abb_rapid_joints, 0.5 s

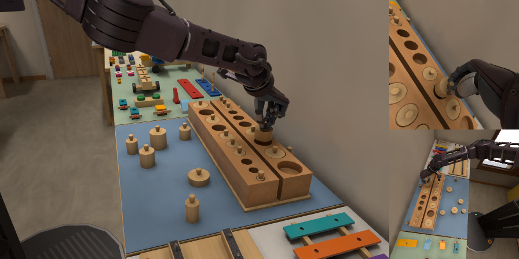R joints 12 63 -24 68 68 -35 0, 459 -510 117, 0 0 -100, 99 -17 0, 3, tips 13 30 104, 21 49 105, 5 43 105, -8 35 48, -18 35 44. Torso joints 758. Base. Camera -116 -827 423, 64 62 -45, 70 -72 -1
MoveAbsJ [11.8,63.4,-23.5,68.1,68.3,-34.9,-0.2], vmax, fine, tool0;
g_MoveTo 3.4;
Set_thumb [12.6,29.8,104.4];
Set_index [20.7,48.9,105.1];
Set_middle [5.5,42.7,104.7];
Set_ring [-8.0,35.3,48.3];
Set_little [-18.5,34.9,43.8];
Set_torso [757.7];
Set_base [0.0,0.0,0.0];

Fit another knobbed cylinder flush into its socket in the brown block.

MoveAbsJ [11.4,63.1,-23.2,67.0,70.1,-33.7,-2.2], vmax, fine, tool0;
g_MoveTo 0.0;
Set_thumb [12.8,35.6,102.7];
Set_index [19.0,43.6,103.3];
Set_middle [5.4,41.5,104.0];
Set_ring [-8.1,35.3,48.4];
Set_little [-17.8,34.9,43.9];
Set_base [-0.1,-0.1,0.0];
